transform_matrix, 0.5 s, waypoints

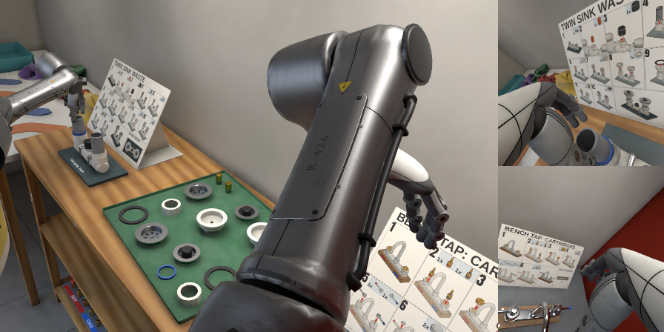R 668 -140 489, 0 0 -100, 100 0 0, 104, tips 9 -10 133, 25 112 135, 7 113 135, -11 113 131. L 69 942 164, 0 1 -100, -6 -100 -1, 48, tips 13 -19 134, 26 -83 136, 7 -83 135, -11 -43 71. Base. Camera 432 -558 843, 14 85 -51, 99 -14 5
right matrix: 0.000 1.000 -0.002 0.668 1.000 0.000 -0.002 -0.140 -0.002 -0.002 -1.000 0.489; gripper: 0.104; thumb: 0.009 -0.010 0.133; index: 0.025 0.112 0.135; middle: 0.007 0.113 0.135; ring: -0.011 0.113 0.131
left matrix: 0.998 -0.060 0.002 0.069 -0.060 -0.998 0.009 0.942 0.002 -0.009 -1.000 0.164; gripper: 0.048; thumb: 0.013 -0.019 0.134; index: 0.026 -0.083 0.136; middle: 0.007 -0.083 0.135; ring: -0.011 -0.043 0.071
base: 0.000 0.000 0.000

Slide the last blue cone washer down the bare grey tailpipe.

right matrix: 0.000 1.000 -0.002 0.668 1.000 0.000 -0.001 -0.140 -0.001 -0.002 -1.000 0.489
left matrix: 0.998 -0.061 0.002 0.084 -0.061 -0.998 0.008 0.937 0.002 -0.008 -1.000 0.188; gripper: 0.038; thumb: 0.014 -0.024 0.134; index: 0.026 -0.078 0.136; middle: 0.007 -0.078 0.135
base: 0.000 0.000 -0.001
